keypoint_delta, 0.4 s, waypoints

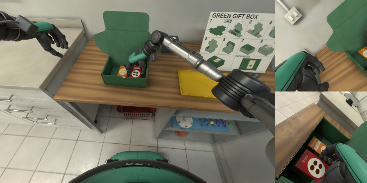R -11 435 442, 1 100 0, -99 1 11, 60, tips 15 9 125, 21 83 126, 4 83 125, -13 82 122, -27 80 110. L -296 248 373, 3 98 22, -15 22 -96, 29, tips 15 -25 124, 21 -68 126, 4 -69 125, -12 -70 122, -27 -71 109. Base. Head 0 49. Camera 481, 0 82 57, 100 0 0

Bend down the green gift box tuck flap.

R501496500505501500495501501t500498500i500503500m500504500r500504500l500508500 L500500500500501496501499504t500500500i500500500m500500500r500499500l500500500 B500500500
